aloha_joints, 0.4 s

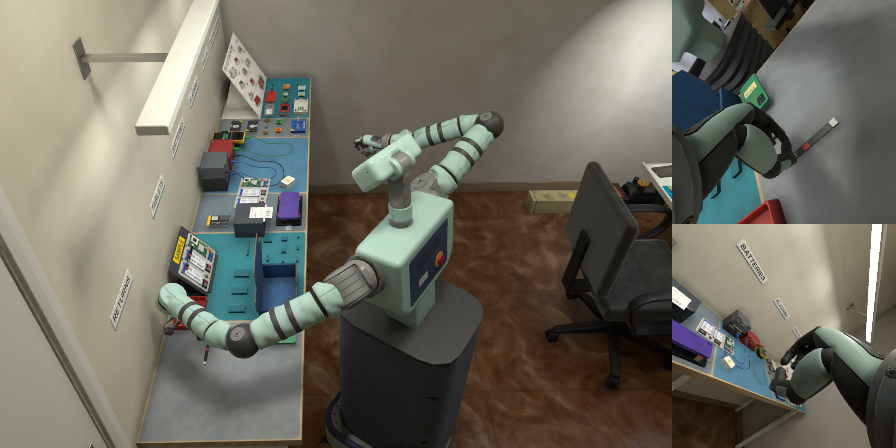R joints 67 131 -76 139 5 -22 110, 428 -400 272, 56 -5 -83, 82 16 55, 0, tips 15 30 90, 15 49 92, 6 37 63. L joints 45 62 -33 67 146 -140 -79, 446 430 31, 8 7 -99, 79 60 11, 0, tips 14 -33 90, 16 -43 91, 6 -37 57. Torso joints 243. Base. Camera -483 1077 1450, 43 -62 -66, -82 -57 0
[0.786, 1.077, -0.578, 1.173, 2.550, -2.448, -1.378, 0.00, 0.014, -0.033, 0.090, 0.016, -0.043, 0.091, 0.006, -0.037, 0.057, 1.163, 2.287, -1.319, 2.429, 0.084, -0.386, 1.916, 0.01, 0.015, 0.030, 0.090, 0.015, 0.049, 0.092, 0.006, 0.037, 0.063, 0.243, 0.000, 0.000, 0.000]

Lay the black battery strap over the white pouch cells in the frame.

[0.786, 1.055, -0.571, 1.136, 2.531, -2.449, -1.404, 0.12, 0.015, -0.023, 0.091, 0.015, -0.055, 0.092, 0.006, -0.037, 0.061, 1.163, 2.287, -1.319, 2.429, 0.084, -0.386, 1.916, 0.00, 0.015, 0.030, 0.091, 0.016, 0.050, 0.091, 0.006, 0.037, 0.063, 0.243, 0.000, 0.000, 0.000]
